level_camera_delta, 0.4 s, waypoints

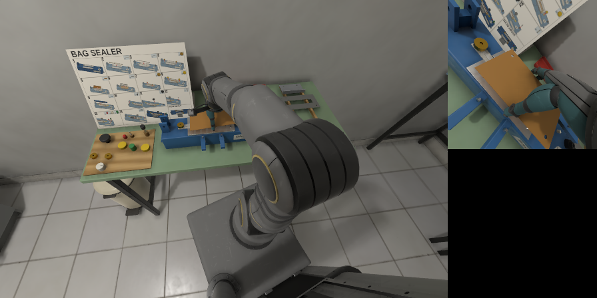R -38 489 431, 8 98 -18, -22 20 95, 81, tips 19 18 108, 22 118 84, 3 113 89. Base. Head -25 57. Camera 1374, 0 84 54, 100 0 0

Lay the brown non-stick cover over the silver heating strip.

R488504497500500501490t500506500i500499500m501497502 B500500500
